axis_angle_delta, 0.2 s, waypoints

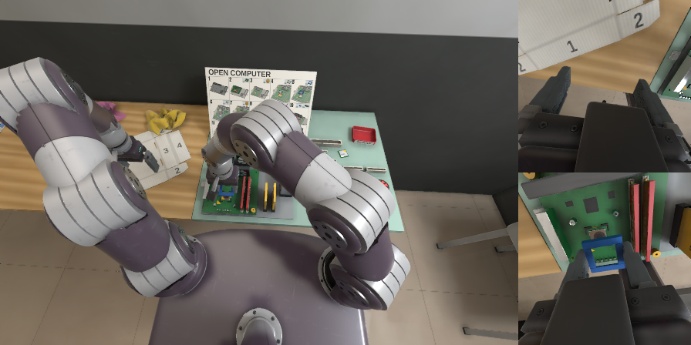R 334 136 91, 0 1 -100, -1 -100 -1, 51. L 369 426 152, 1 0 -100, 0 -100 0, 94. Base. Camera 7 7 808, 48 2 -88, 5 -100 0

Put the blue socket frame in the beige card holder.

right position: 0.0 -4.8 2.5; rotation: -0.80 0.60 -0.09 0.6; gripper: 4.1
left position: 0.0 0.0 0.0; rotation: 1.00 -0.03 0.04 0.1
base: 0.0 0.0 0.0
